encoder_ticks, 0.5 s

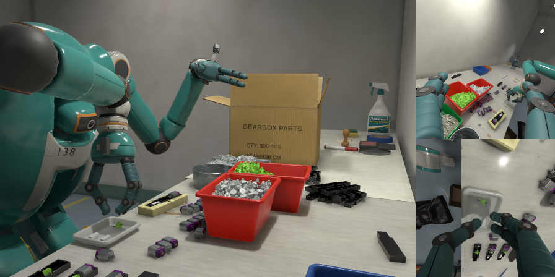R joints 104 55 -85 139 -105 97 -85, 349 -153 56, 15 -25 -96, 97 23 10, 15, tips 0 -16 145, 12 15 146, -12 15 146. L joints 27 38 49 133 -71 76 -98, 406 271 315, 56 -82 -7, -78 -56 27, 126, tips 0 75 145, 12 -74 147, -12 -74 147. Torso joints 391. Camera 816 -807 316, -37 91 -16, 93 38 0
3235,2675,1083,3625,854,3152,1083,15,0,-16,145,12,15,146,-12,15,146,2351,2485,2602,3557,1235,2918,934,126,0,75,145,12,-74,147,-12,-74,147,391

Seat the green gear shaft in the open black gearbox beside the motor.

3209,2649,1060,3624,806,3149,1104,15,0,-17,145,12,16,146,-12,16,146,2351,2485,2602,3557,1235,2918,934,126,0,75,145,12,-74,147,-12,-74,147,391
